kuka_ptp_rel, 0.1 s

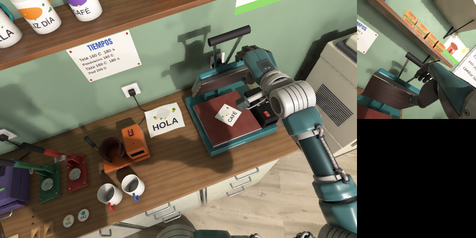R joints -58 66 77 112 77 -35 6, 465 -520 471, 61 -6 -79, 79 -7 61, 49, tips 15 15 124, 21 78 125, 4 79 125, -13 79 121, -28 82 109. Torso joints 843. Camera 79 -231 951, 52 -7 -85, -33 -94 -12

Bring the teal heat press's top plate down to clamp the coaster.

PTP_REL {A1 4.58, A2 4.05, A3 -1.09, A4 -3.70, A5 2.17, A6 -5.17, A7 -1.23}
GRIP(48.8)
SET_torso({t1 1.0})
